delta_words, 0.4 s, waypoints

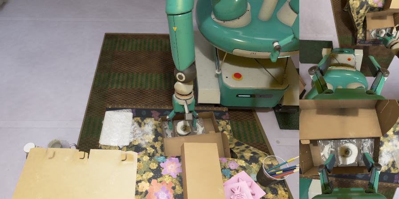R 114 793 503, 2 97 -25, -99 0 -11, 78. L 391 471 511, 0 100 0, -100 0 4, 96. Camera 834, -1 78 62, 100 1 0

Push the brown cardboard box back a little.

R left 1 down 3 away 13 tipaway 12 tipleft 1 L tipaway 0
